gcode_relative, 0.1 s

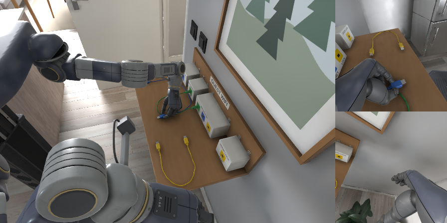R 547 -257 347, 0 0 -100, 100 0 0, 96, tips 15 -12 123, 21 106 124, 4 106 125, -13 107 122, -28 104 102. L 475 255 15, -42 -21 -88, -46 89 1, 3, tips 16 -33 124, 16 -59 124, 6 -43 70, -10 -41 62, -21 -40 56. Base. Camera 543 -344 766, -5 64 -77, 100 8 0

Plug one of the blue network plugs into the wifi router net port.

T2 G91 G1 X0.6 Y0.2 Z3.7 A-0.2 B0.0 C0.7 S0.0
T2 M100 (middle) 0.0 -0.1 -1.7
T2 M100 (ring) 0.1 0.0 -1.8
